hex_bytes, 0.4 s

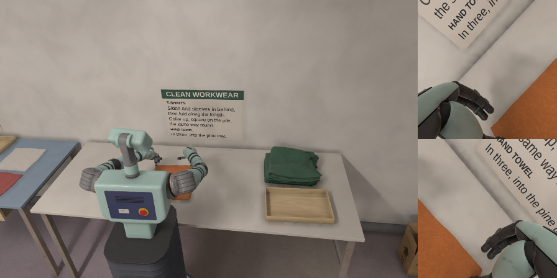R -206 1408 1830, 0 100 4, 8 -4 100, 36, tips 12 15 104, 18 64 105, 3 64 105. L -455 1408 1848, 0 100 4, -8 4 -100, 36, tips 13 -15 105, 18 -64 105, 3 -64 106. Base. Camera 1449, -3 55 83, 100 6 0

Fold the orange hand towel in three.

80280883A8008008008E88008008008008008008008008008037F48348008008008E3800800800800800800800800800800800800
